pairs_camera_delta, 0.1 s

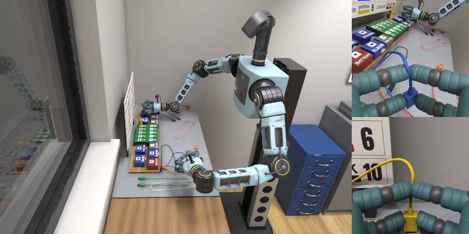R -232 -63 1697, -100 3 -3, -4 -50 86, 0, tips 19 -3 108, 19 7 109, -19 13 107, -19 -13 107. L 43 183 1158, -29 -26 92, 91 -38 18, 0, tips 19 5 109, 19 -7 109, -19 -12 107, -19 13 108. Base. Camera 854, 4 -88 -48

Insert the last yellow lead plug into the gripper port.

R: position x=+0 y=+9 z=+5 rotation rx=-0.1 ry=+0.1 rz=-0.3 grip=+1 thumb thumb_x=+0 thumb_y=+12 thumb_z=-12 index index_x=+0 index_y=-19 index_z=-18 middle middle_x=+0 middle_y=-17 middle_z=-15 ring ring_x=+0 ring_y=+17 ring_z=-15 | L: position x=-1 y=+0 z=+0 thumb thumb_x=+0 thumb_y=-8 thumb_z=-6 index index_x=+0 index_y=+12 index_z=-9 middle middle_x=+0 middle_y=+9 middle_z=-6 ring ring_x=+0 ring_y=-9 ring_z=-6 | base forward=+0 left=+0 turn_left=+0.0
